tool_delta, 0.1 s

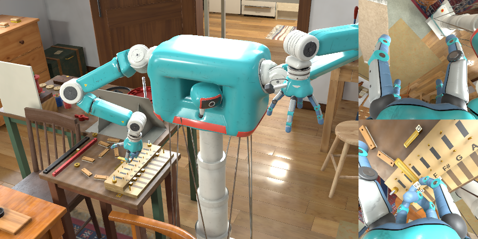R -278 1059 1494, -25 96 13, 86 29 -42, 67, tips 0 -97 106, 11 0 123, 0 -17 79, -12 0 123. L 298 602 1024, 0 100 -1, -90 0 44, 126, tips 0 73 123, 73 0 123, 0 -73 123, -73 0 123. Base. Camera 1162, -3 50 86, 100 6 0

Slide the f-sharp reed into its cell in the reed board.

R525550485504500500499t500499499i484500491m500500500r516500491 L500500500 B500500500
